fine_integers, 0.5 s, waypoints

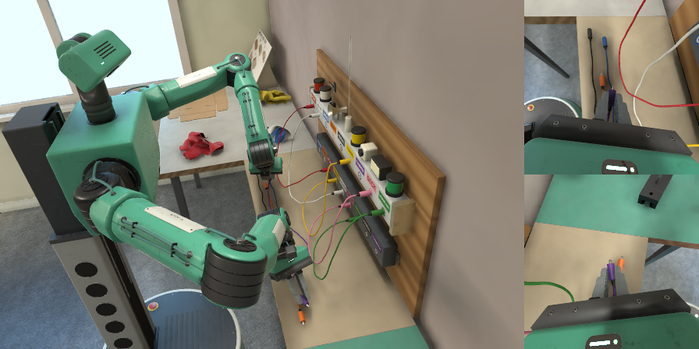R 494 -349 54, 20 -54 -82, -94 -35 0, 12. L 498 170 94, 15 55 -82, 97 -26 0, 12. Base. Camera 374 -1021 913, 7 83 -56, 98 -15 -10
49380,-34943,5412,22284,-15438,7051,1245,49785,17042,9423,-21384,-16349,-6700,1234,0,0,0

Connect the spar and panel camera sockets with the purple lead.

49612,-28533,9599,26437,-9577,8371,0,51867,6230,17468,-24951,-12000,-7901,34,5,1,-2
